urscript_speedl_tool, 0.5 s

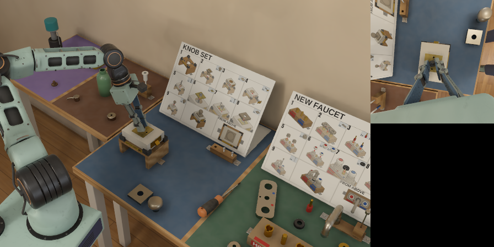R -145 1024 1151, 30 95 -8, -28 0 -96, 18. Base. Camera 1963, 1 66 75, 100 -1 0

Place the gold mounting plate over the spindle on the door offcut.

speedl(in_tool([0.001, 0.000, -0.003, 0.00, 0.00, 0.00]), a=5)
rq_move(192)
set_base([0.000, 0.000, 0.000])
